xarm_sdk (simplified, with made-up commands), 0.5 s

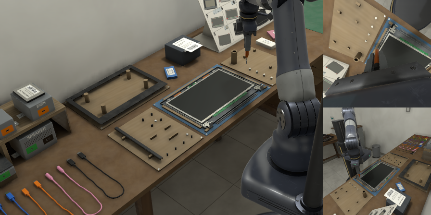R 422 -357 952, -1 -1 -100, -59 81 0, 13. Camera -263 1010 1816, 51 -61 -60, -80 -60 -7
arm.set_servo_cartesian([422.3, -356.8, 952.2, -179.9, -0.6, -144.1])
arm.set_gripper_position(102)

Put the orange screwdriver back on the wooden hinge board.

arm.set_servo_cartesian([473.0, -395.6, 968.5, -180.1, -0.6, -100.0])
arm.set_gripper_position(0)
